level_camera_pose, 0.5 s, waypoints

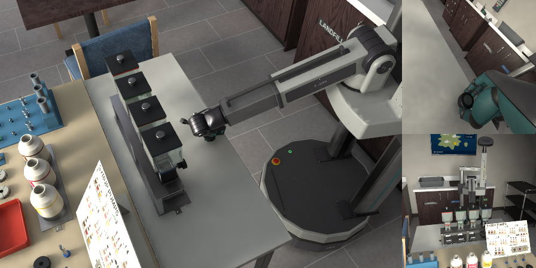R 35 1294 958, -1 100 0, 57 1 82, 29, tips 16 26 122, 24 70 123, 6 69 123, -8 29 72, -16 30 62. Base. Camera 1322, -1 80 60, 100 1 0
R509824490499600500557501582029t500500500i500500500m500500500r500500500l500500500 B500500500

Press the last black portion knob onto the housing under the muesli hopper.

R504816489485597482562523575015t500512497i499495499m500494498r500499494l500501496
